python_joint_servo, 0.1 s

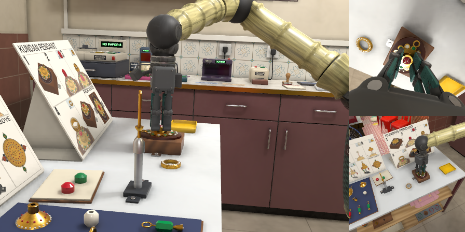R joints 126 25 63 102 -60 -75 -125, 701 1 922, 0 1 -100, 17 -99 -1, 26. Torso joints 435. Camera 642 962 1152, 2 -98 -21, -100 -3 4
arm.servo_j([2.196, 0.440, 1.107, 1.774, -1.039, -1.315, -2.175])
arm.gripper.move(0.026)
torso.move(0.435)

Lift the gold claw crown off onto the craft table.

arm.servo_j([2.199, 0.440, 1.108, 1.772, -1.036, -1.319, -2.177])
arm.gripper.move(0.020)
